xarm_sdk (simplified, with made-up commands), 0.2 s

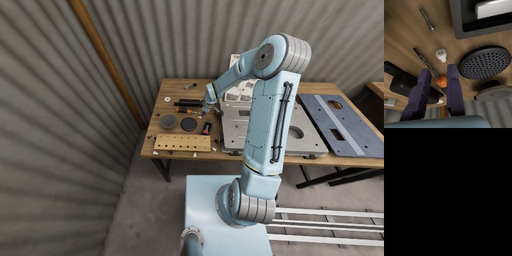R 537 116 65, 7 21 -97, -95 32 0, 24. Base. Head 0 55. Camera 12 185 665, 57 0 -82, 0 -100 0
arm.set_servo_cartesian([537.3, 115.7, 64.5, -180.0, 13.1, -108.9])
arm.set_gripper_position(282)
base.move(0.0, 0.0, 0.0)
head.move(0.0, 55.0)

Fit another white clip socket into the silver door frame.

arm.set_servo_cartesian([538.3, 116.7, 57.5, -180.0, 13.1, -109.0])
